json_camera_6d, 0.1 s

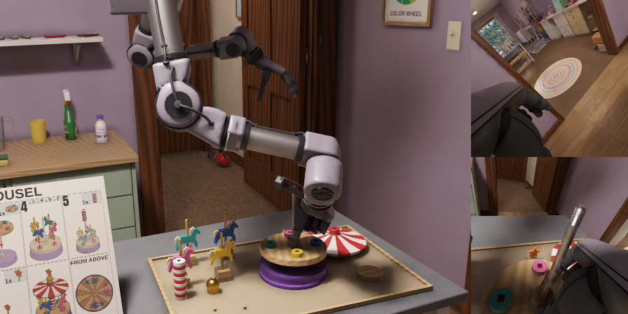R 139 189 1225, -30 89 34, 37 -23 90, 12, tips 15 27 124, 22 63 125, 5 45 63, -12 43 56, -28 40 51. L 137 -200 1776, 10 96 28, -99 11 -4, 96, tips 15 12 123, 26 -105 124, 5 -106 125, -16 -106 122, -40 -102 103. Base. Camera 612, -2 -96 -28
{"right": {"position": [0.139, 0.189, 1.225], "rotation": [-0.880, -0.400, 0.257, 0.366, -0.226, 0.903], "gripper": 0.012, "thumb": [0.015, 0.027, 0.124], "index": [0.022, 0.063, 0.125], "middle": [0.005, 0.045, 0.063], "ring": [-0.012, 0.043, 0.056], "little": [-0.028, 0.040, 0.051]}, "left": {"position": [0.137, -0.200, 1.776], "rotation": [0.067, 0.270, -0.960, -0.993, 0.111, -0.038], "gripper": 0.096, "thumb": [0.015, 0.012, 0.123], "index": [0.026, -0.105, 0.124], "middle": [0.005, -0.106, 0.125], "ring": [-0.016, -0.106, 0.122], "little": [-0.040, -0.102, 0.103]}, "base": [0.000, 0.000, 0.000]}

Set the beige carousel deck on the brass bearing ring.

{"right": {"position": [0.140, 0.200, 1.228], "rotation": [-0.881, -0.395, 0.260, 0.367, -0.223, 0.903], "gripper": 0.000, "thumb": [0.019, 0.044, 0.119], "index": [0.021, 0.046, 0.119], "middle": [0.005, 0.045, 0.063], "ring": [-0.012, 0.043, 0.056], "little": [-0.028, 0.041, 0.051]}, "left": {"position": [0.137, -0.200, 1.776], "rotation": [0.067, 0.270, -0.961, -0.993, 0.111, -0.038], "gripper": 0.096, "thumb": [0.015, 0.012, 0.123], "index": [0.026, -0.105, 0.124], "middle": [0.005, -0.106, 0.125], "ring": [-0.016, -0.106, 0.122], "little": [-0.040, -0.102, 0.103]}, "base": [0.000, 0.000, 0.000]}
